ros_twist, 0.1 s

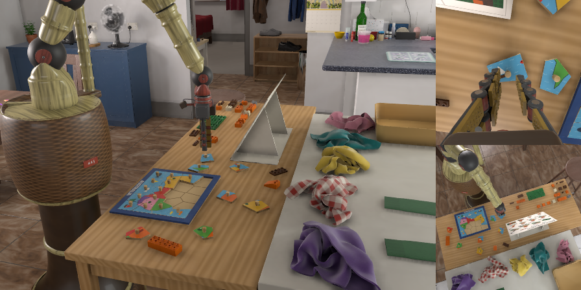R 405 401 66, 0 0 -100, 54 -84 0, 25. Base. Camera 1470 -808 725, -59 71 -38, 78 63 -3

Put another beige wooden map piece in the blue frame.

twist: {linear: {x: 0.004, y: 0.004, z: -0.088}, angular: {x: 0.00, y: 0.00, z: 0.00}}
gripper: {position: 0.025}
cmd_vel: {linear: {x: 0.000, y: 0.000}, angular: {z: 0.00}}
